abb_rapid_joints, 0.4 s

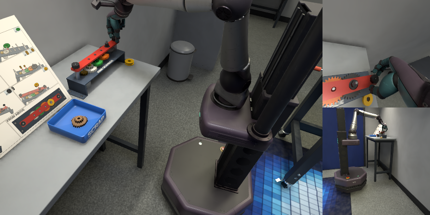R joints -52 30 -70 90 7 48 36, 595 -57 938, -1 -1 -100, 68 -73 0, 34, tips 14 22 124, 24 71 125, 6 71 126, -10 41 62, -21 40 56. Torso joints 492. Base. Camera 230 742 1357, 11 -72 -68, -96 -25 10
MoveAbsJ [-52.0,30.2,-70.4,90.0,7.5,47.5,36.0], vmax, fine, tool0;
g_MoveTo 33.6;
Set_thumb [14.4,22.4,124.0];
Set_index [23.7,70.9,125.5];
Set_middle [6.3,71.2,125.7];
Set_ring [-10.0,40.7,62.0];
Set_little [-21.5,39.5,56.1];
Set_torso [492.0];
Set_base [0.0,0.0,0.0];

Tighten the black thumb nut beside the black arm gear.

MoveAbsJ [-44.0,20.6,-59.3,93.8,9.6,39.3,14.4], vmax, fine, tool0;
g_MoveTo 33.3;
Set_thumb [14.6,22.3,124.0];
Set_index [23.6,70.7,125.5];
Set_middle [6.5,71.1,125.6];
Set_ring [-10.0,40.3,65.3];
Set_little [-20.6,39.1,59.1];
Set_base [-0.1,0.0,0.0];
